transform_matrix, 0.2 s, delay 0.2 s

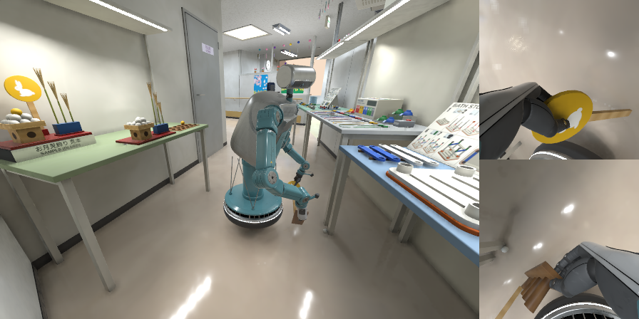R 385 -114 323, -19 83 -53, 20 -50 -84, 8, tips 14 38 124, 20 61 125, 3 60 125. L 250 314 241, -23 -72 -65, 35 -69 64, 3, tips 16 -37 124, 20 -55 125, 5 -55 125. Base. Camera 475 -1082 1036, -45 82 -37, 88 47 -1
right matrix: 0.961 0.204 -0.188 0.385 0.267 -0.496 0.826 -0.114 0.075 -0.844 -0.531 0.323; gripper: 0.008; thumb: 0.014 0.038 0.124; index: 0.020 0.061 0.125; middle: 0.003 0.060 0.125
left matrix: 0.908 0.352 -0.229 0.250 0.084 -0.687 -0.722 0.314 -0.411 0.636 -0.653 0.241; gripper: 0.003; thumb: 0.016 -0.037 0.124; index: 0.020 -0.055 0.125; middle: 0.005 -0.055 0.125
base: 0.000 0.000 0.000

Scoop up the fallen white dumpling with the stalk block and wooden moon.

right matrix: 0.931 0.252 -0.265 0.398 0.359 -0.490 0.795 -0.140 0.070 -0.835 -0.546 0.318; gripper: 0.000; thumb: 0.015 0.066 0.110; index: 0.020 0.045 0.119; middle: 0.004 0.047 0.119
left matrix: 0.908 0.351 -0.231 0.250 0.083 -0.688 -0.721 0.314 -0.411 0.635 -0.653 0.241; gripper: 0.000; thumb: 0.016 -0.059 0.114; index: 0.020 -0.039 0.118; middle: 0.005 -0.048 0.121
